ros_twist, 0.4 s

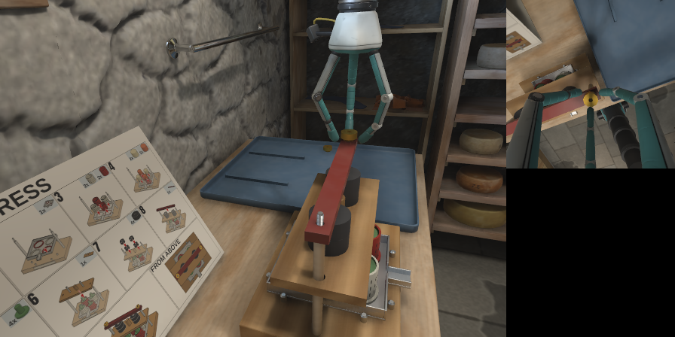R 455 21 234, 0 0 -100, -83 -56 0, 40, tips 0 -27 199, 22 13 199, -23 13 200. Base. Camera 428 622 453, 31 -85 -43, -95 -31 -6

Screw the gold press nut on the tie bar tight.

twist: {linear: {x: 0.001, y: 0.000, z: 0.000}, angular: {x: 0.00, y: 0.01, z: 1.31}}
gripper: {position: 0.010}
thumb: {thumb_x: 0.000, thumb_y: 0.024, thumb_z: 0.000}
index: {index_x: -0.019, index_y: -0.012, index_z: 0.000}
middle: {middle_x: 0.019, middle_y: -0.010, middle_z: 0.001}
cmd_vel: {linear: {x: 0.000, y: 0.000}, angular: {z: 0.000}}
